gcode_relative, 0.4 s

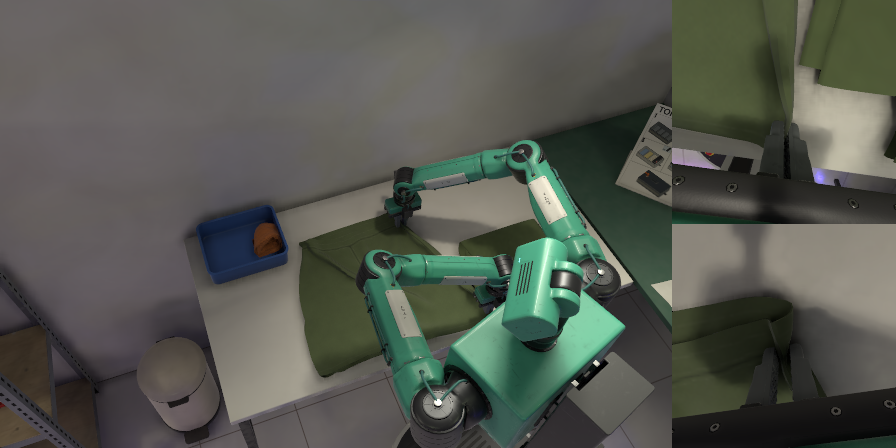R 692 -248 18, 0 0 -100, -31 -95 0, 13. L 281 -228 33, 0 0 -100, -33 -95 0, 3. Base. Camera -135 666 1650, 47 -36 -80, -62 -78 -1

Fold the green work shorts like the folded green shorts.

T1 G91 G1 X-2.4 Y-6.6 Z-0.1 A0.0 B0.0 C0.0 S1.0
T2 G91 G1 X0.0 Y0.0 Z0.0 A0.0 B0.0 C0.0 S0.0
